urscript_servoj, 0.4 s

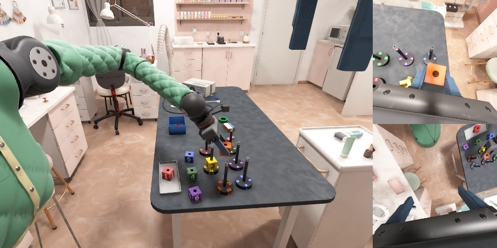R joints 115 28 -86 106 -65 98 -99, 642 19 607, 0 0 -100, 0 100 0, 110. L joints 14 83 -33 133 42 -55 -126, 612 433 185, 60 -6 -80, -9 -100 1, 40. Torso joints 753. Camera 509 -239 642, -6 88 -47, 100 6 -1
servoj([2.0072, 0.4922, -1.5092, 1.8536, -1.1277, 1.7106, -1.7366]) # right
rq_move(0) # right
servoj([0.2389, 1.4553, -0.5764, 2.3211, 0.7404, -0.9583, -2.2058]) # left
rq_move(163) # left
set_torso([0.753])

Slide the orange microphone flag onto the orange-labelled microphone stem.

servoj([2.0079, 0.4933, -1.5087, 1.8558, -1.1272, 1.7105, -1.7346]) # right
servoj([0.2589, 1.3657, -0.5894, 2.3170, 0.6944, -1.0287, -2.2156]) # left
rq_move(198) # left
